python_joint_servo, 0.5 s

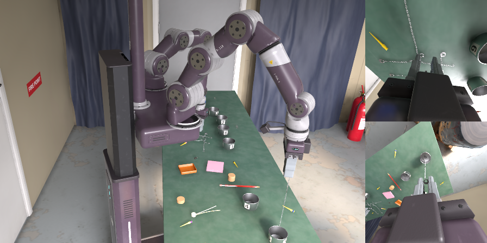R joints 56 28 6 107 0 38 -23, 284 -512 295, 1 0 -100, -54 -84 0, 14. L joints 23 57 27 101 1 -5 21, 342 309 32, 0 0 -100, 70 -71 0, 29. Torso joints 836. Base. Camera -340 -1193 882, 33 83 -44, 93 -36 2
right.servo_j([0.969, 0.497, 0.112, 1.861, 0.008, 0.665, -0.400])
right.gripper.move(0.014)
left.servo_j([0.405, 0.992, 0.469, 1.766, 0.012, -0.082, 0.361])
left.gripper.move(0.029)
torso.move(0.836)
base.move(0.000, 0.000, 0.000)

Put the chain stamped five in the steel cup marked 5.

right.servo_j([0.969, 0.546, 0.149, 1.858, 0.009, 0.581, -0.401])
right.gripper.move(0.013)
